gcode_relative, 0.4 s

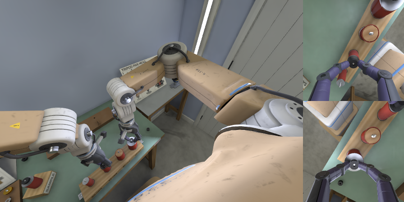R 341 -114 104, -3 4 -100, 77 64 0, 16, tips 0 -15 146, 0 18 146. L 318 43 106, -1 0 -100, -77 -64 0, 17, tips 0 17 146, 0 -17 146. Base. Camera 84 -50 611, 58 -44 -69, -60 -80 0

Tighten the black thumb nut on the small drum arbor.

T1 G91 G1 X1.1 Y0.8 Z1.0 A-0.6 B-0.4 C45.4 S24.7
T1 M100 (thumb) 0.0 -4.6 0.7
T1 M100 (index) 0.0 5.6 0.7
T2 G91 G1 X0.1 Y0.4 Z0.0 A-0.1 B-0.6 C43.4 S26.6
T2 M100 (thumb) 0.0 6.7 0.6
T2 M100 (index) 0.0 -6.6 0.6
